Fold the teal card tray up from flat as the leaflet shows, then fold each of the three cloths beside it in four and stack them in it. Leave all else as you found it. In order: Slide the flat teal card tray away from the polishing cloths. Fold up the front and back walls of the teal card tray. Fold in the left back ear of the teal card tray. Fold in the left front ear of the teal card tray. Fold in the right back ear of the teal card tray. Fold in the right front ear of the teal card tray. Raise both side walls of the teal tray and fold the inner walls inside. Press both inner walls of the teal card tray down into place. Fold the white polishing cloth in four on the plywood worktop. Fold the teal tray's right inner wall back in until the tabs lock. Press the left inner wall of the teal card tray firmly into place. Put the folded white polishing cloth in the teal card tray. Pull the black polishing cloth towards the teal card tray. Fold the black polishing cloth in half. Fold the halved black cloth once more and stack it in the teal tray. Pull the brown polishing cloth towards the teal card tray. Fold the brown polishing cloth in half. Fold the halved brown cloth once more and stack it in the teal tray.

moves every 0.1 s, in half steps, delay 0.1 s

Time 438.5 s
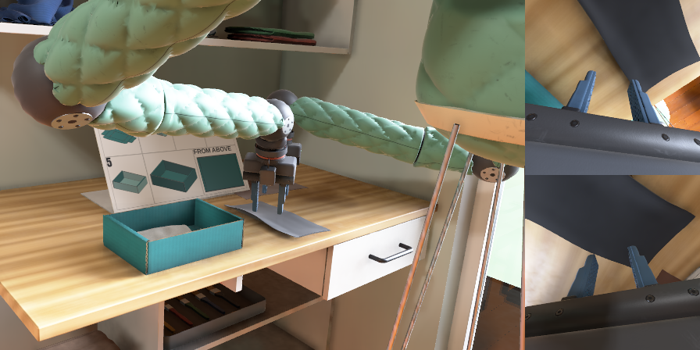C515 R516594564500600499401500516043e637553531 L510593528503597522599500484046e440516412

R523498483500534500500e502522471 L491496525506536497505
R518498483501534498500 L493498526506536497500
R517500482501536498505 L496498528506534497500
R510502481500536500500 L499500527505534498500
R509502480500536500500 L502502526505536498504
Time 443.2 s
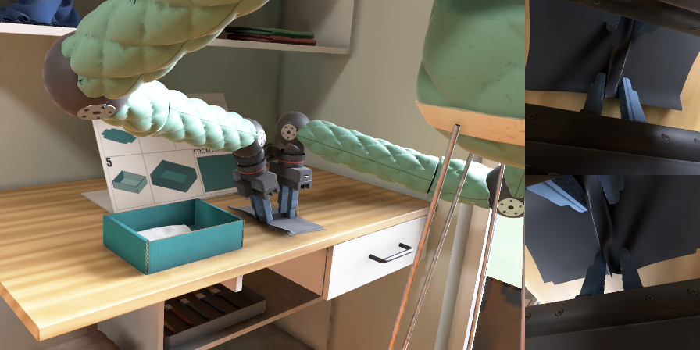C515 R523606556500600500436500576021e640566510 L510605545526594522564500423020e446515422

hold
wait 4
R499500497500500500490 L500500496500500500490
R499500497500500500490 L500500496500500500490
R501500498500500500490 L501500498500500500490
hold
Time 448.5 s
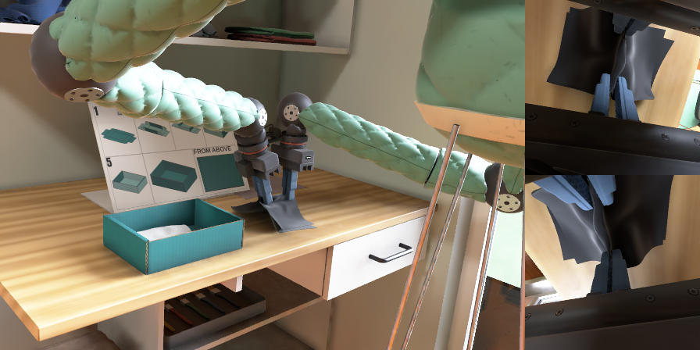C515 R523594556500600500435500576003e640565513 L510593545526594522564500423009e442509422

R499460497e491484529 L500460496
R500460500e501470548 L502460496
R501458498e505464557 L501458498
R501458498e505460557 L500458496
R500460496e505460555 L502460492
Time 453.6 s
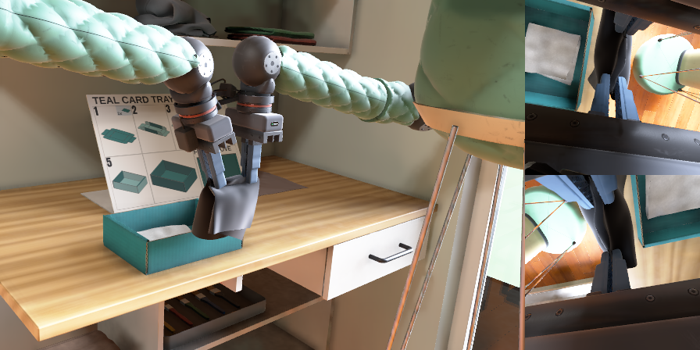C515 R498565480500600500432500573003e600530553 L485564468526594523568500426009e413486348

R476540480 L474538481
R485546499 L482546499
R491540509 L491538509
R494530511 L495528509
R498514508 L499512506
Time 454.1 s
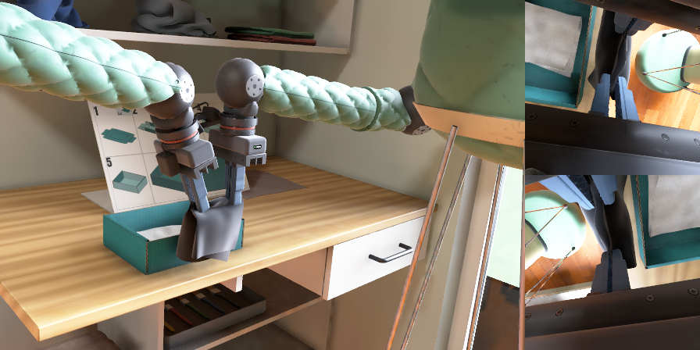C515 R492575477500600500432500573003e594532550 L479574465526594523567499426009e414489342

hold
hold
hold
hold
hold
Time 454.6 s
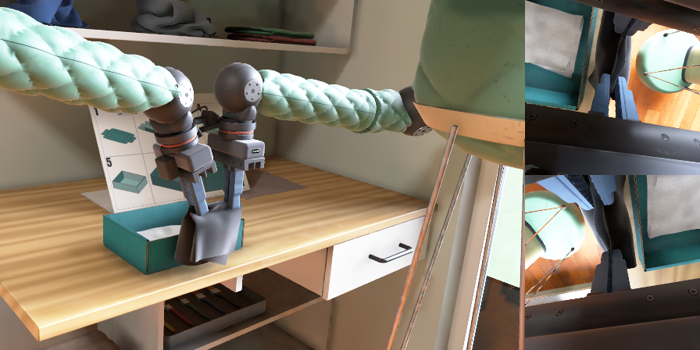C515 R492576478500600500432500573003e595532550 L479576466526594523568500426009e414490343

R499502506 L498502504
R494504511 L493504510
R490508515 L490508515
R485510519 L485510519
R484510521 L482510520
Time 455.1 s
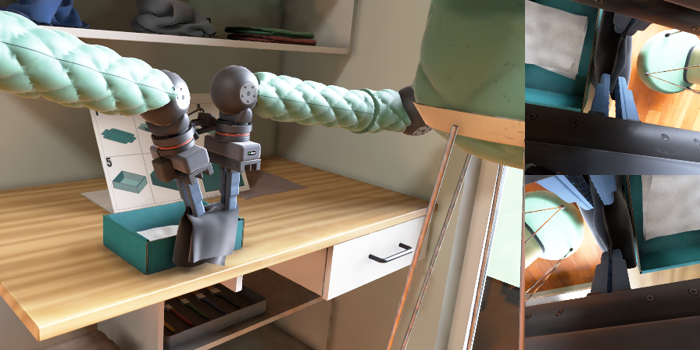C515 R490578480500600500432500573003e594532550 L477577468526594523567500426009e414490344

R484510521 L482508520
R484508521 L482508520
R483506523 L484506521
R483506523 L484506521
R483506523 L483506523e499500527
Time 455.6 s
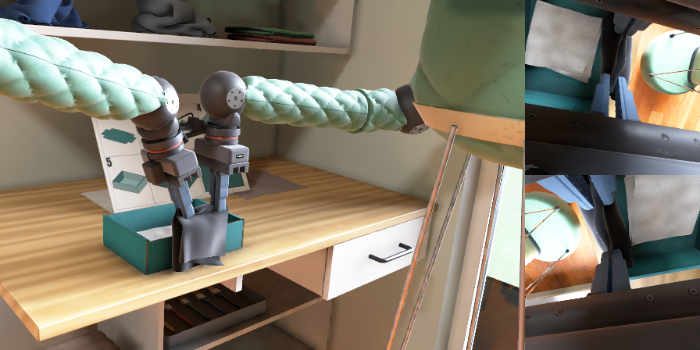C515 R485581486500600500432500573003e593531550 L471580474526594523568500426009e414491348

R483504523 L481504522e497496526
R484502521 L482502520
R486502517 L486500517
R491500513 L491498513
hold
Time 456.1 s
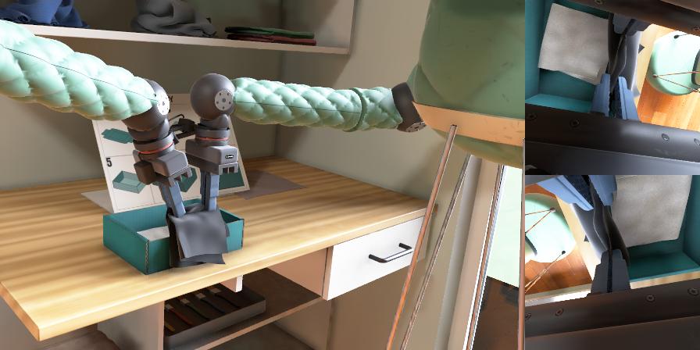C515 R480583491500600500432500573003e591530551 L466582479526594523568499426009e414491352

hold
hold
hold
L502498501
R505498503 L504498502
hold
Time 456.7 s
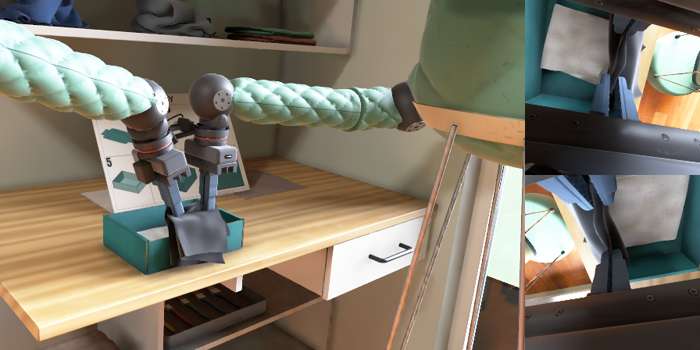C515 R480583492500600500432500573003e591530551 L466582480526594523568500426009e414491353

hold
hold
R500498504 L498498504
R494500511 L493500508
R490504515 L491504513
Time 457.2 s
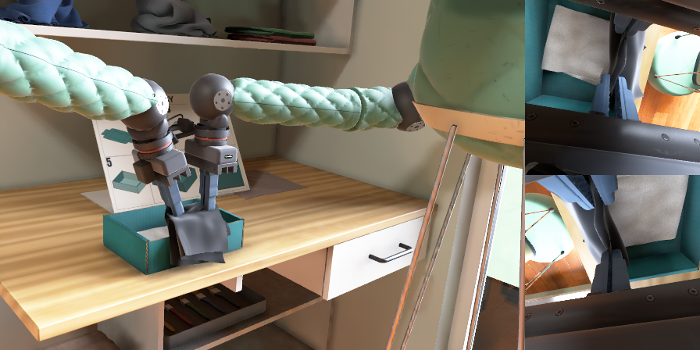C515 R479583492500600500432500573003e591530551 L466582481526594523568500426009e414491354

R486506517 L487506516
R486506517 L486506517
R488506518 L486506517
R488506518 L486508517
R486508517 L486508517
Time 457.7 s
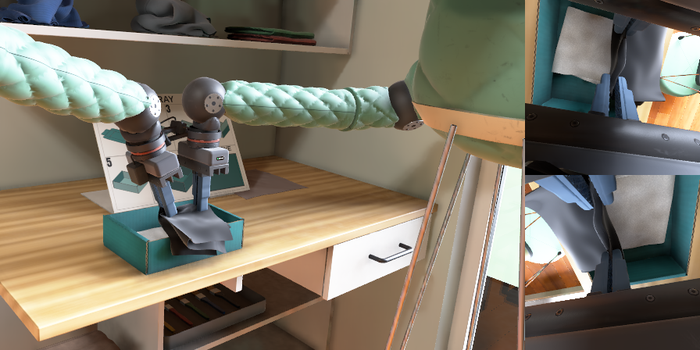C515 R475585497500600500432500573003e590529551 L462584485526594523567500426009e415492357

R487510516 L487508516
R487510516 L487510516
R489512517 L488512514
R490512515 L488512514
R490512515 L490512515
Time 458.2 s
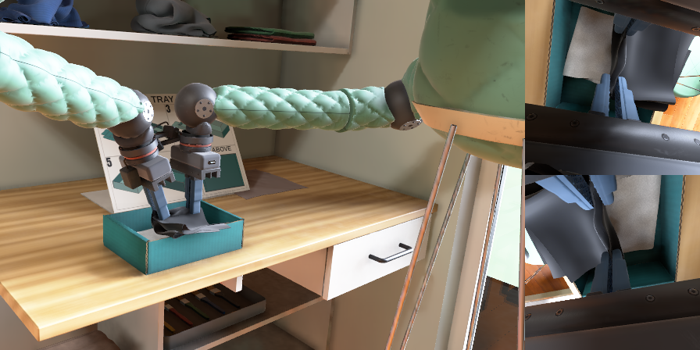C515 R471589501500600500432500573003e588529550 L457588489526594523568499426009e415494360

R489512517 L490512515
R490514515 L488514514
R490514515 L488514514e505508525
R492510511 L492510511e504506522
R496506507 L496504507e504506518
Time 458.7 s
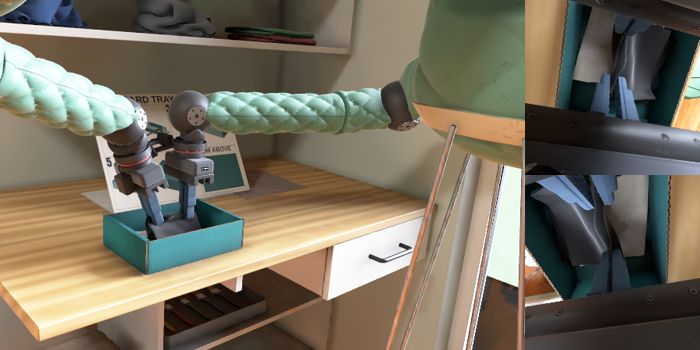C515 R467593505500600500432500573003e586530549 L454592494526594523568500426009e416496364

R501502503 L499502502e504506514
hold
hold
hold
R501500503 L499502502
R497506505 L497506505
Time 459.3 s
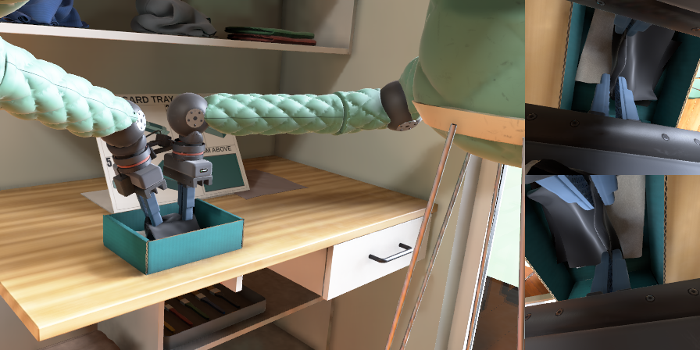C515 R467594506500600500432500573003e586530549 L453593494526594523568500426009e416496365

R495510509 L496510507
R496514512 L494512511
R495514513 L493514512
R495514513 L496514512
R495516513 L496516512
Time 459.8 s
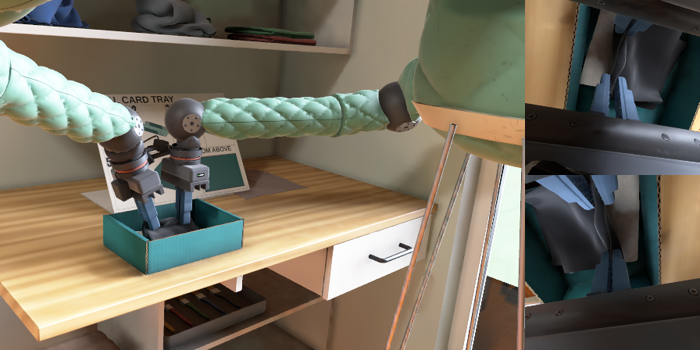C515 R465597508500600500432500573003e585530548 L452596497526594523567499426009e417498368

R496516512 L494514511
R498510508 L496510507
R499506506 L497506505
L501502503
hold
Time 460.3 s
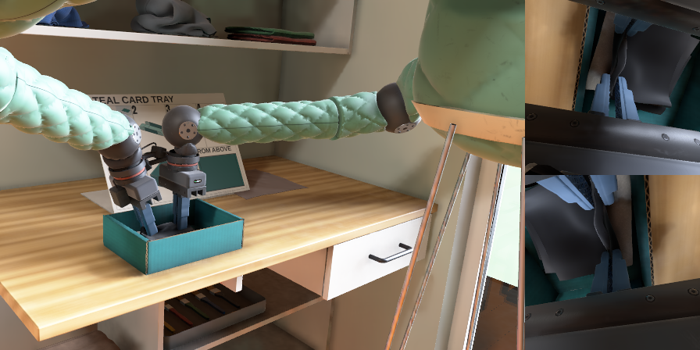C515 R464601511500600500432500573003e584531548 L450600499526594523568500426009e419500370

hold
R502498501500500500522 L503498499500500500516
hold
hold
hold
hold
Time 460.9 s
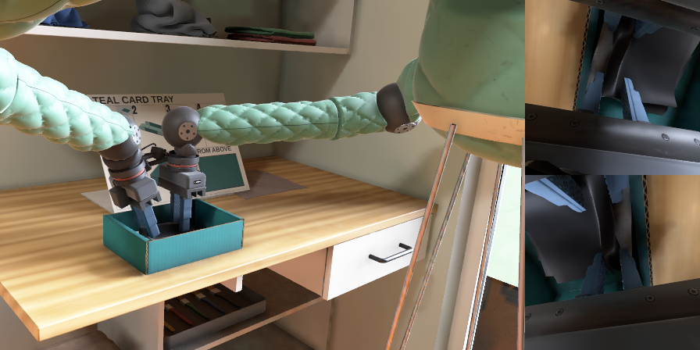C515 R463602511500600500432500573025e584531547 L450601499526594523568500426025e419500371

hold
R503496499 L503496499
R502492501 L500492500
R498486504 L498484504
R499474502 L499474502
R500464500 L502464501
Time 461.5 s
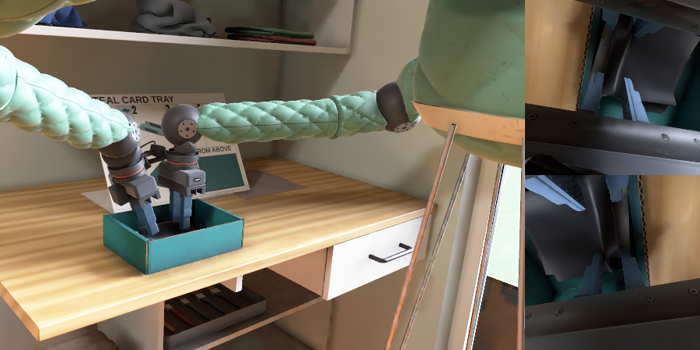C515 R463600512500600500432500573025e584530548 L450599500526594523568500426025e418500371

R504454497 L504454497e493482505
R506450497 L505450496e491478504
R505464496 L505466496
hold
hold
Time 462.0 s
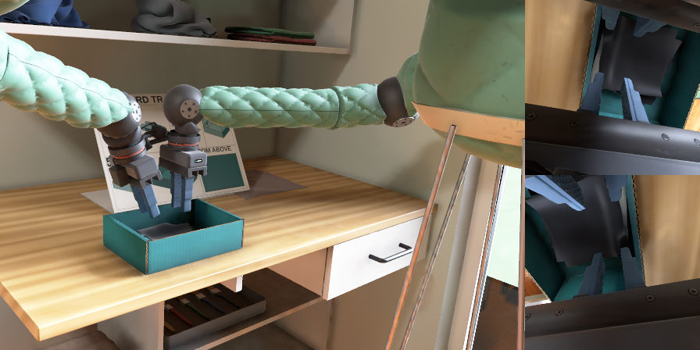C515 R464590511500600500432500573025e584528550 L450590499526594523568500426025e416495369

L502496501
hold
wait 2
L504496500
hold
hold
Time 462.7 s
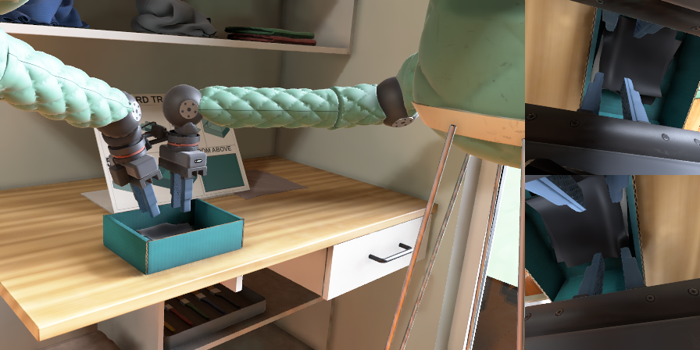C515 R464591511500600500432500573025e584528550 L450589499526594523568500426025e416495369

hold
R503478499e486488504 L503480499
R506460501500500500507 L504462497499500502503
R520450518500494500500 L508450493498492504500
R536458538500490500512 L517456489494484506508
